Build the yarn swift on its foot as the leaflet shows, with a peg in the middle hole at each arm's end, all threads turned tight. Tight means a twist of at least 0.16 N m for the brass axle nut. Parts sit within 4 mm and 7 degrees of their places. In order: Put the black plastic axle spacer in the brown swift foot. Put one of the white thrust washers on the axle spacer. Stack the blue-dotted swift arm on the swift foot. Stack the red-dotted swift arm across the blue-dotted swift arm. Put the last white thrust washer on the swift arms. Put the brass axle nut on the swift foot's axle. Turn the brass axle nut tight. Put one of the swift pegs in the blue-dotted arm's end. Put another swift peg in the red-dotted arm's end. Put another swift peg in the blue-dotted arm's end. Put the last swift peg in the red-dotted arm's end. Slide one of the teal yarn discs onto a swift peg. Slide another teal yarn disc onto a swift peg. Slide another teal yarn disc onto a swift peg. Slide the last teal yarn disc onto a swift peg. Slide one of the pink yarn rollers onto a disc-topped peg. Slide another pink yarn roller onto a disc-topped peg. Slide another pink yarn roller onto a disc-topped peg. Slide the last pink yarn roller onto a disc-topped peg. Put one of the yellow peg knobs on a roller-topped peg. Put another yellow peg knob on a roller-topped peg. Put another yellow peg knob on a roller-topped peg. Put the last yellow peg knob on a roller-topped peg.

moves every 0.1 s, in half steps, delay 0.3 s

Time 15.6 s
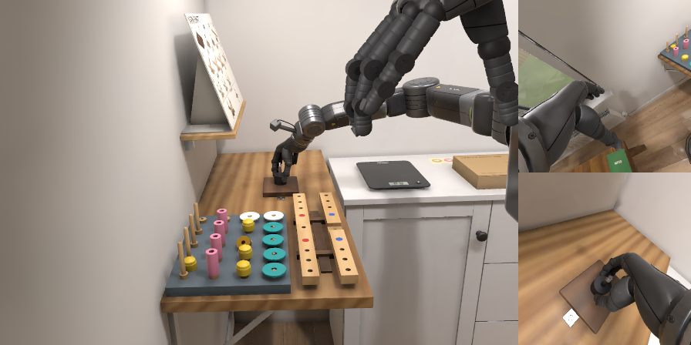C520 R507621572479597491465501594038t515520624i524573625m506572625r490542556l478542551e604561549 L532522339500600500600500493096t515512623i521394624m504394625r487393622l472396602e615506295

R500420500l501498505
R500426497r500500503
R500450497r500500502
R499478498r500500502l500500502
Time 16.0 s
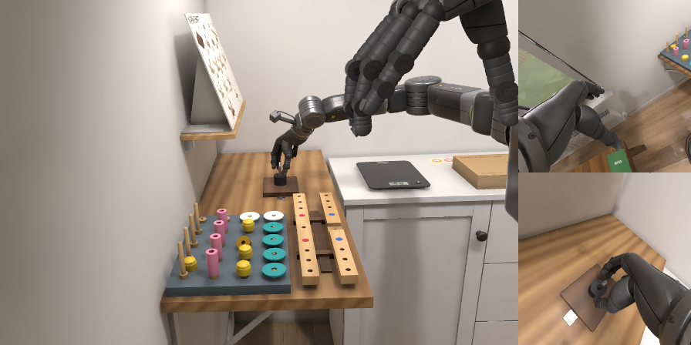C520 R507611572479597491465501594048t515515624i524578625m506578626r490540561l479539555e605559549 L532522339500600500600500493096t515512623i521394624m504394625r487393622l472396602e615506295

Rr500500502
Rr500500502
Rr500500502l501500502
Ri500502500m500499499
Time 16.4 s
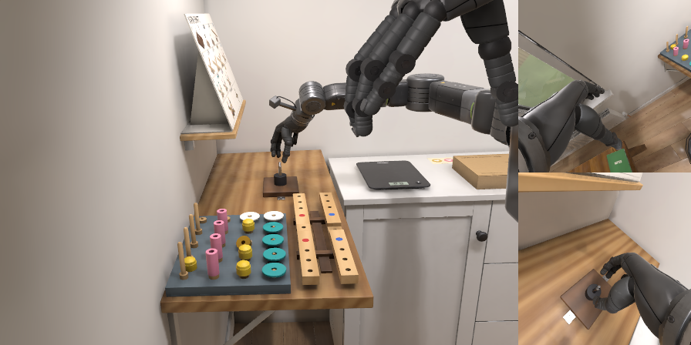C520 R507605572479597491465501594048t515515624i524578625m506578626r490540564l478539557e605557549 L532522339500600500600500493096t515512623i521394624m504394625r487393622l472396602e615506295

Rt500494501i498508502m499489495
Rt500484501i495518501m499474480
Rt500477499i493522499m500468461
Rt500479498i494519497m500480461
Ri496510497m501491474
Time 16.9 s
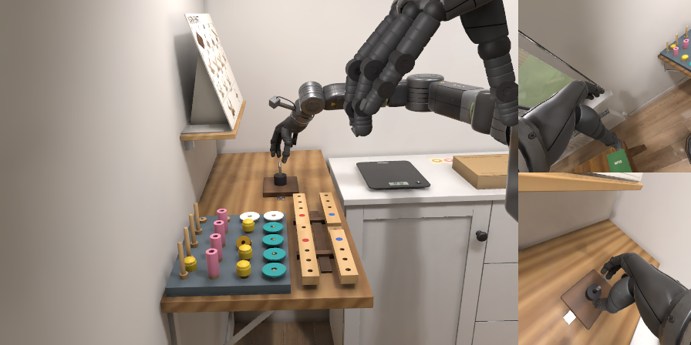C520 R507605572479597491465501594052t515509625i522587627m506565618r490540566l479539559e605557549 L532522339500600500600500493096t515512623i521394624m504394625r487393622l472396602e615506295

Rm501499488
Rm501499494
Rm500500496
hold
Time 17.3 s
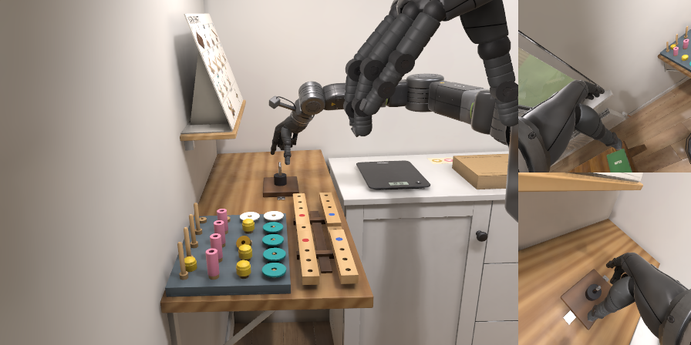C520 R507605572479597491465501594070t515488623i516602625m506544579r490540566l479539559e605557549 L532522339500600500600500493096t515512623i521394624m504394625r487393622l472396602e615506295

R498496488t500509501i499496500
R497490466500498500500t500515501i499490500
R492488436500494500500t500515499i500491500
R491496406501490502500t500512494
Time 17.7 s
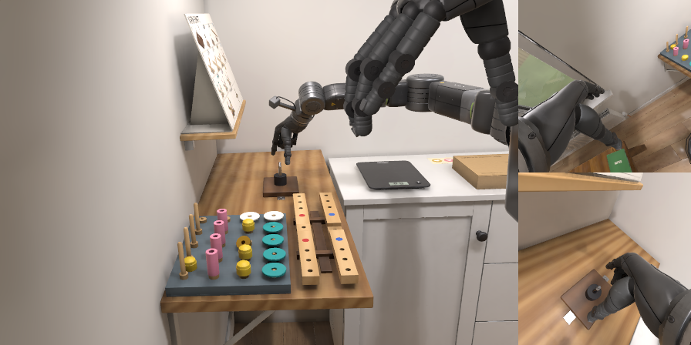C520 R507605572479597491465501594069t515488623i515601625m506544575r490540566l479539559e605557549 L532522339500600500600500493096t515512623i521394624m504394625r487393622l472396602e615506295

R487508385501488502500t500507493i500493491
R486516378498486501500i500496494e479498494
R484518377498484501500t500503494i500496492e475496492
R486518378498484501500t500502498i500500499
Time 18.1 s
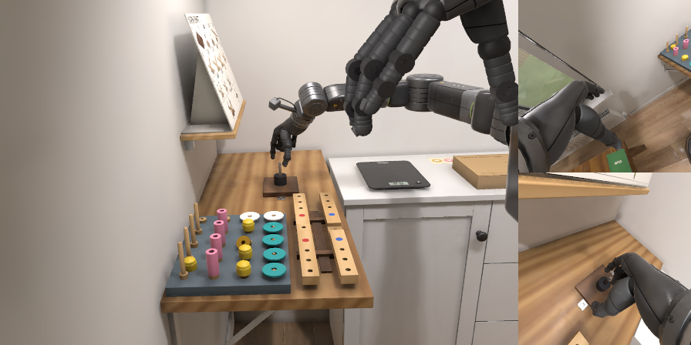C520 R505605556478597490460500592043t515508619i515588624m506544575r490540566l479539560e604557549 L532522339500600500600500493096t515512623i521394624m504394625r487393622l472396602e615506295

R486522378498484501500t500506498i500495500m500500498r500500499l500500499
R487524380498484501500t500501499i500499499m500500499r500499500l500501500
R488526387500486503500t500504498i500495499m500500499r500500499l500500499
R488526397501488502500t500507498i501492498m500500497r500500497l500500498
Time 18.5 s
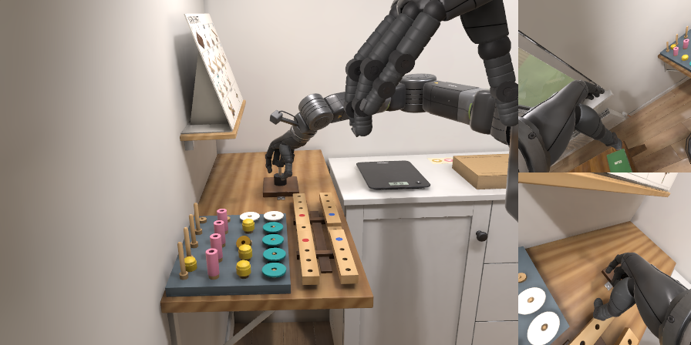C520 R502609531479597487450500587037t515512615i515584619m506544574r490540566l479539559e598558547 L532522339500600500600500493096t515512623i521394624m504394625r487393622l472396602e615506295

R491528418500492500500t500511498i501489498l501500497
R493528446498494501500t501507499i501493499m500500497r500500497
R497524471t500492501i499508498m500500503r500500503l500500502
R499512490500498500500t500489501r500500502l500500502
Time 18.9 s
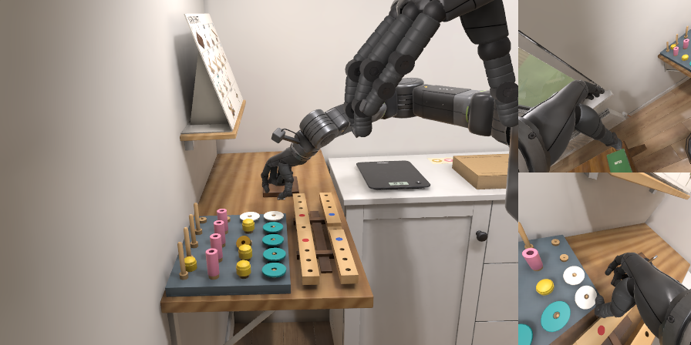C520 R500614513479597486444500583028t515517613i516577617m506544572r490540564l479539558e591559544 L532523338500600500600500493096t515512623i521394624m504394625r487393622l472396602e615506295

Rr500500502
Rr500500501l500500501
R500498500t499499500
R500500500l500500501
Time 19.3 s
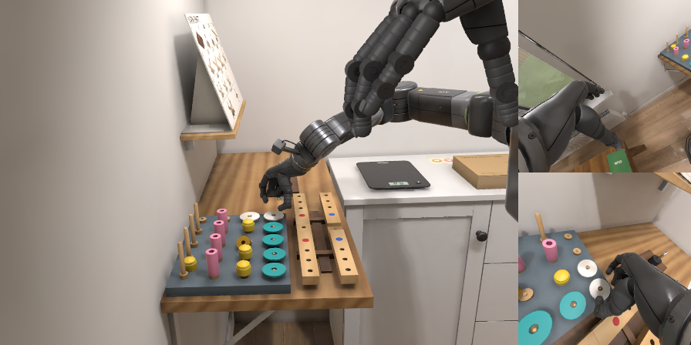C520 R499618507479597485442500582034t515513614i515581615m506543574r490540565l479539558e587561541 L532523338500600500600500493096t515512623i521394624m504394625r487393622l472396602e615506295

R500516500
R501534502
R501542502e495506497
R501536502t500502497i500498497e495504497
R500522500t501505493i501496493e499508498
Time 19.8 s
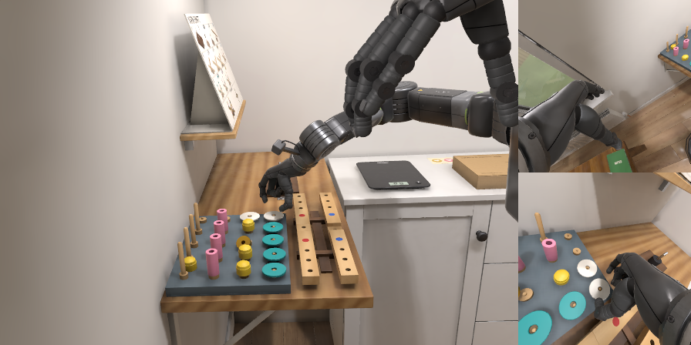C520 R499618507479597485442500582037t515511614i515583615m506544574r490540566l479539559e587561541 L532523338500600500600500493096t515512623i521394624m504394625r487393622l472396602e615506295

R500510500i501496494e500506500
Rt501503496i501496496
R500500500t501504499i501496499
Rt501500500i501496500
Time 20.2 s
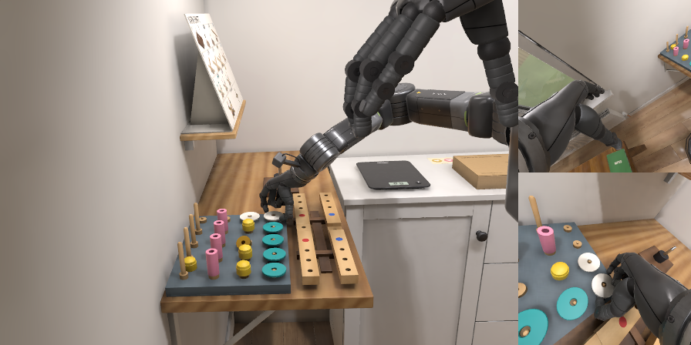C520 R499626508479597485442500582033t515514611i515580611m506544574r490540566l479539559e586563541 L532523338500600500600500493096t515512623i521394624m504394625r487393622l472396602e615506295

R502500499t500501500i500499500
Rt500504499i500497499m500500499r500500499l500500499
Rt500507499i500495498m500500497r500500497l501500497
Ri501494498
R501502502t500507498i501492498m500500497r500500497l501501497
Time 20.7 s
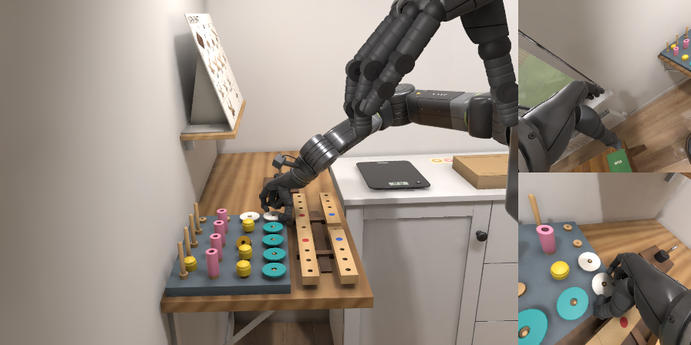C520 R499626507479597485442500582029t516516607i516577608m506544574r490540566l479539559e586563541 L532522338500600500600500493096t515512623i521394624m504394625r487393622l472396602e615506295

Rm500500497r500500497l501500498
Rm500500497l500500498
Rm500500497r500500497l500500498
hold
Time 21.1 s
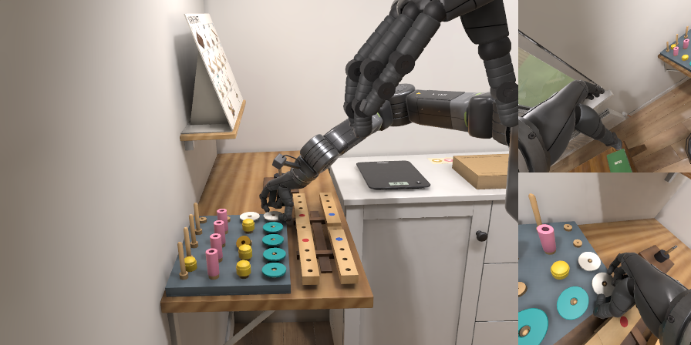C520 R499626507479597485442500582028t517517607i516577608m506544570r490540562l479540556e586563541 L532523338500600500600500493096t515512623i521394624m504394625r487393622l472396602e615506295

Rm500500497r500501497l500501498
R501494502
R500476503m500500497l500501498
R500458516500502500500t499506498r500501498
R504448544500504500500
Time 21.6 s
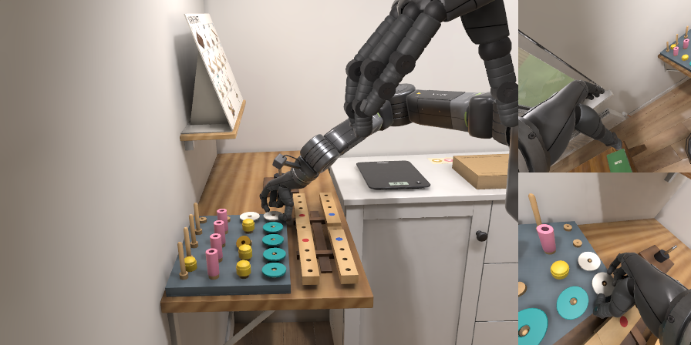C520 R499626507479597485442500582028t517518607i516577608m506544567r490540559l479540553e586563541 L532523338500600500600500493096t515512623i521394624m504394625r487393622l472396602e615506295

R508452574500508500500m500501499r499501499l500501499
R512458597500510500500
R514462609500512500500r499502499
R513466615500514500500
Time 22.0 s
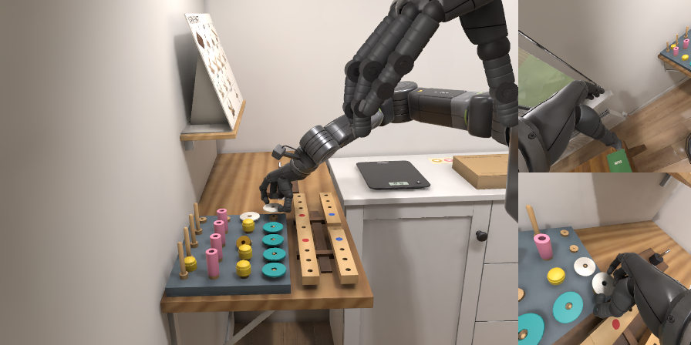C520 R500619513479597486444500583028t517518607i516578608m506544564r490541556l478541551e591560544 L532523338500600500600500493096t515512623i521394624m504394625r487393622l472396602e615506295

R513468615500516500500
R512470613500516500500
R512472616501516502500
R512476613501516502500e521490506
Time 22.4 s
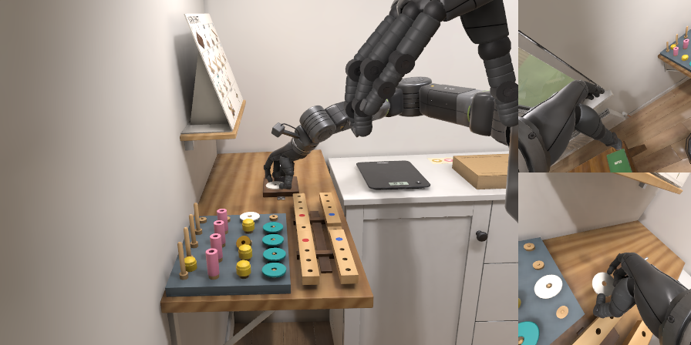C520 R502613531478597487450500586028t517518607i516578608m506545563r489543556l478542551e598559547 L532522339500600500600500493096t515512623i521394624m504394625r487393622l472396602e615506295

R513480607501514502500
R511486596500510500500
R509496579502508499500
R504504554
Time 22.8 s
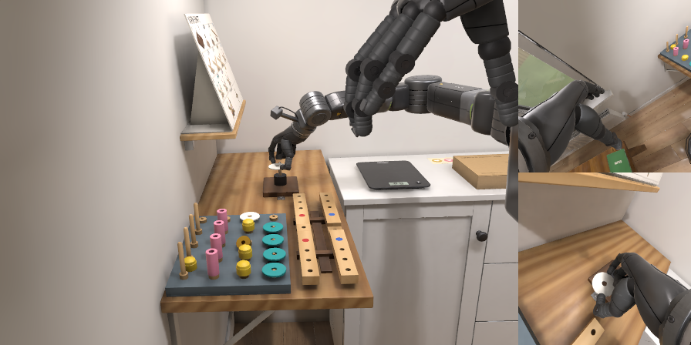C520 R505607557476597490461500592028t517518607i516578608m506545563r489543556l478542551e605557549 L532522339500600500600500493096t515512623i521394624m504394625r487393622l472396602e615505295

R503510529
R502508512
hold
hold
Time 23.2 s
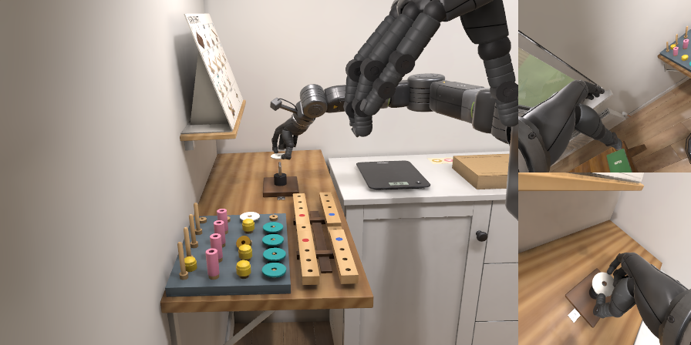C520 R506607571476597491465500594028t517518607i516578608m506545563r489543556l478542551e606558549 L532522339500600500600500493096t515512623i521394624m504394625r487393622l472396602e615505295

Rt498506498
hold
hold
R499496498
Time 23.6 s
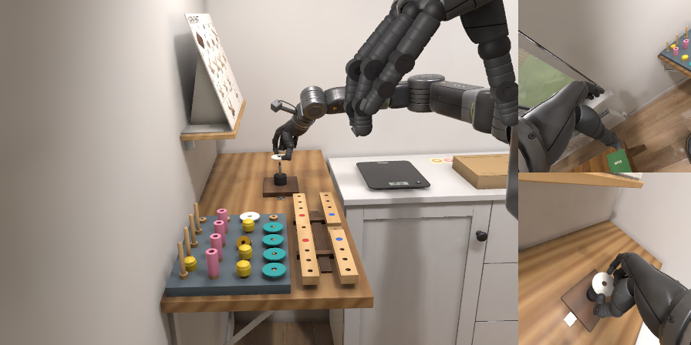C520 R506608572476597492465499594028t516518607i516578608m506545563r489543556l478542551e606558549 L532522339500600500600500493096t515512623i521394624m504394625r487393622l472396602e615505295

R497496497
hold
hold
hold
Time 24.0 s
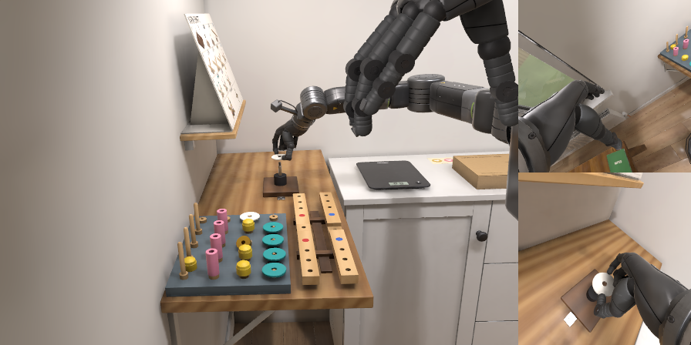C520 R506607572476597492465499594028t515518607i516578608m506545563r489543556l478542551e606558549 L532522339500600500600500493096t515512623i521394624m504394625r487393622l472396602e615505295

R500504497
R500510497
R500516497
R500518497
R500520497
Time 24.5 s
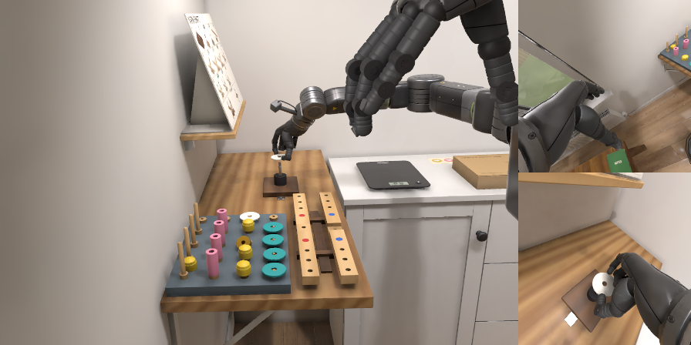C520 R506608572476597492465499594028t515518607i516578608m506545563r489543556l478542551e606558549 L532522339500600500600500493096t515512623i521394624m504394625r487393622l472396602e615505295

R499520498
R499518498
R499518498
R500518497
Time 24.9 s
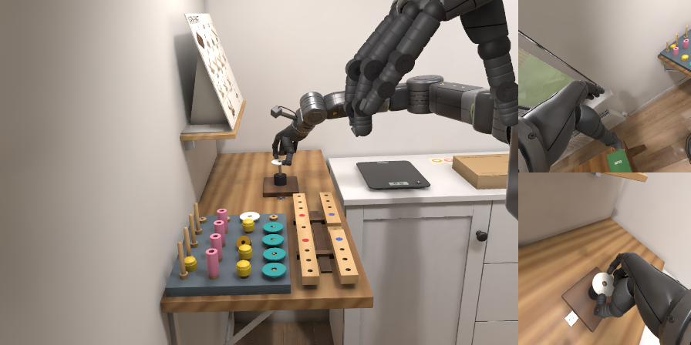C520 R506613572476597492465499594028t515518607i516578608m506545563r489543556l478542551e606559549 L532522339500600500600500493096t515512623i521394624m504394625r487393622l472396602e615505295

R502518499
R500522500
R500522500
R499520498
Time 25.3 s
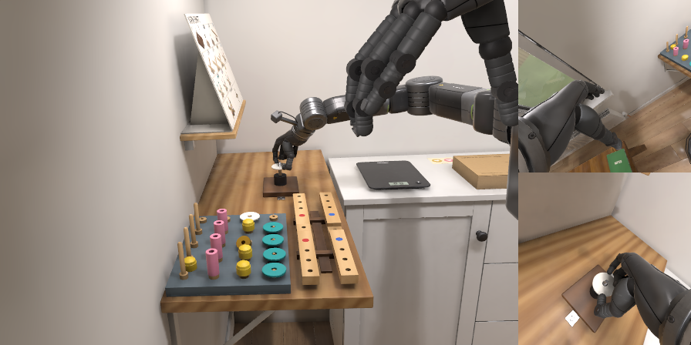C520 R506616572476597492465499594028t515518607i516578608m506545563r489543556l478542551e605560549 L532522338500600500600500493096t515512623i521394624m504394625r487393622l472396602e615505295

R500516500
R499508498
R500502500
hold
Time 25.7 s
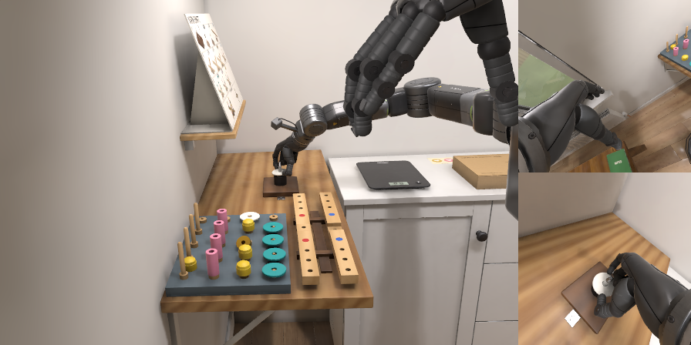C520 R506620572476597492465499594028t515518607i516578608m506545563r489543556l478542551e605561549 L532522339500600500600500493096t515512623i521394624m504394625r487393622l472396602e615505295

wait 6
Rt500503499i501496499
R500496500t500500499i500499500
Rt500499500i500501500
R500494500t499498500i499502501
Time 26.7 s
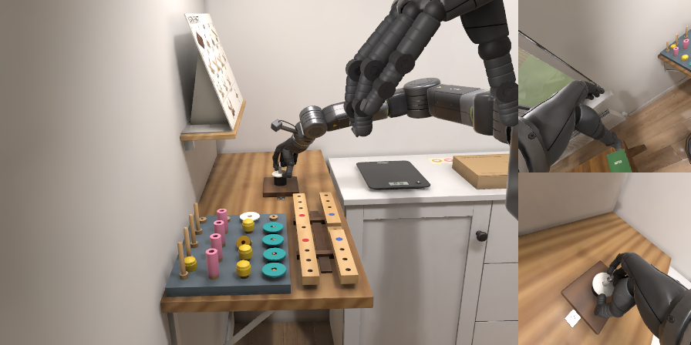C520 R506621572476597492465499594028t515518607i516578608m506545563r489543556l478542551e605561549 L532522339500600500600500493096t515512623i521394624m504394625r487393622l472396602e615505295

Rt499497502i499503503
R499492498t499495505i499504506m500500502r500499501l500499501
R499474498t500495506i499503505m500499505r500499502
R500452497i500502503m500500506r500498506l501498505
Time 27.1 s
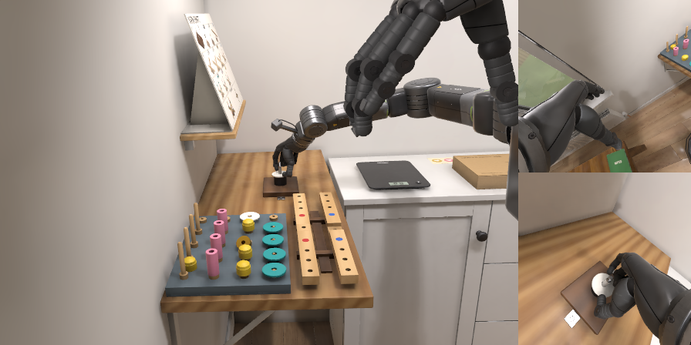C520 R506621572476597492465499594031t514516607i515580609m506545563r489543556l478542551e605561549 L532522339500600500600500493096t515512623i521394624m504394625r487393622l472396602e615505295

R502438499m500500506r500499504l501499503
R500442497m500500506r501497505l501499506
R499460498r501498504
Rl501499504
